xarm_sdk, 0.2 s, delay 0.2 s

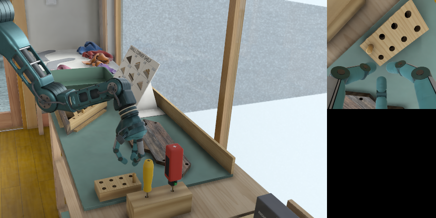R 437 -383 112, -1 1 -100, -33 94 1, 21, tips 0 -19 152, 16 9 152, -16 9 153. Base. Camera 99 -1331 725, 39 83 -39, 91 -41 4
arm.set_servo_cartesian([437.2, -382.6, 112.1, 179.3, -0.1, -160.8])
arm.set_gripper_position(121)
arm.move_thumb(0.0, -19.1, 152.4)
arm.move_index(16.1, 9.3, 152.2)
arm.move_middle(-16.3, 9.4, 152.7)
base.move(0.0, 0.0, 0.0)

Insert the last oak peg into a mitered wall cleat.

arm.set_servo_cartesian([437.5, -420.5, 114.4, 179.7, 0.0, -165.5])
arm.set_gripper_position(124)
arm.move_thumb(0.0, -19.2, 152.5)
arm.move_index(15.8, 9.6, 152.0)
arm.move_middle(-16.4, 9.3, 152.5)
